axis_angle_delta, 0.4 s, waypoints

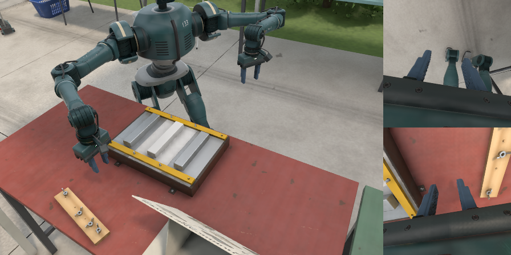R 530 -480 118, 0 0 -100, 50 -87 0, 36. L 386 235 144, 1 0 -100, -4 -100 0, 57. Base. Camera 1261 -474 842, -68 32 -66, 46 89 -5

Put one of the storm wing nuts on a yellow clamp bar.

right position: -2.3 -11.1 -1.2; rotation: -0.64 0.42 -0.64 0.7
base: 0.0 0.0 0.0
